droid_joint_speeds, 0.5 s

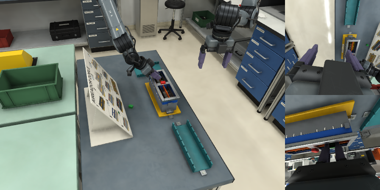R joints 30 62 -79 90 -42 21 3, 279 -257 961, -15 68 -71, -98 -21 0, 20. L joints 25 -10 -42 88 22 -115 21, 461 -53 1154, 0 0 -100, 0 -100 0, 94. Torso joints 696. Base. Camera 1167 -388 1631, -74 4 -67, 5 100 1

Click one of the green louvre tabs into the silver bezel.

[0.00, 0.00, 0.00, 0.01, 0.00, -0.01, 0.01, 0.62, 0.00, 0.00, 0.00, 0.00, 0.00, 0.00, 0.00, 0.00, 0.001, 0.000, 0.000, 0.000]
